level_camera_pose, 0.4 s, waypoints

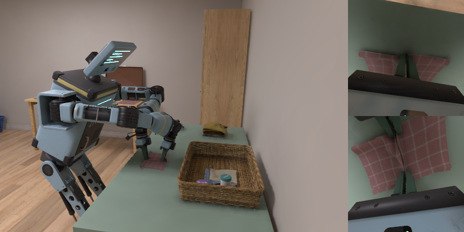R -56 602 1338, -27 96 7, 26 1 96, 4. L -156 607 1363, 18 98 -6, 27 1 96, 5. Base. Camera 622, 0 25 97, 100 -1 0
R486651585473596507526501596004 L461652591518598494527501596005 B500500500

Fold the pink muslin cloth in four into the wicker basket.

R486650585473596507526501597000 L461652591518598494527500596006
